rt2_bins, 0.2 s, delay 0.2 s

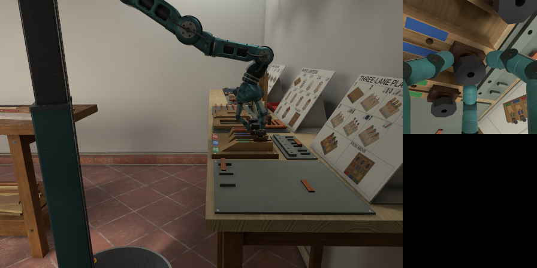R 546 -219 82, 22 -11 -97, 86 -44 25, 43, tips 0 -30 152, 25 15 152, -26 15 152. Base. Camera -27 -1055 321, 38 89 -26, 92 -39 -1

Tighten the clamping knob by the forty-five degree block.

0 127 128 128 128 128 130 177 128 128 128 128 128 128 128 128 128 128 128 128
